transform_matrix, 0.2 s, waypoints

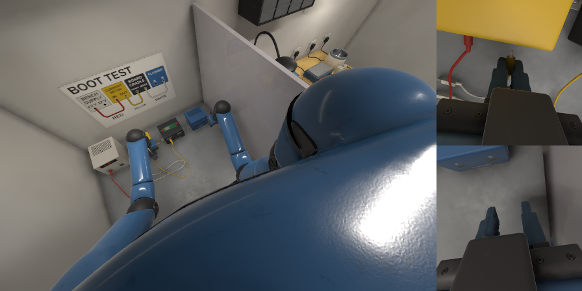R 539 -306 117, 37 0 -93, 0 -100 0, 35. L 587 83 61, 11 0 -99, 0 -100 0, 11. Base. Camera 84 -35 839, 38 -26 -89, -56 -83 0
right matrix: 0.928 0.001 0.372 0.539 0.000 -1.000 0.002 -0.306 0.372 -0.002 -0.928 0.117; gripper: 0.035
left matrix: 0.994 0.002 0.113 0.587 0.002 -1.000 0.001 0.083 0.113 -0.001 -0.994 0.061; gripper: 0.011
base: 0.000 0.000 0.000

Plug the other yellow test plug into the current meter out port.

right matrix: 0.928 0.001 0.372 0.539 0.000 -1.000 0.002 -0.307 0.372 -0.002 -0.928 0.117
left matrix: 0.993 0.003 0.119 0.598 0.003 -1.000 0.002 0.083 0.119 -0.002 -0.993 0.051; gripper: 0.000
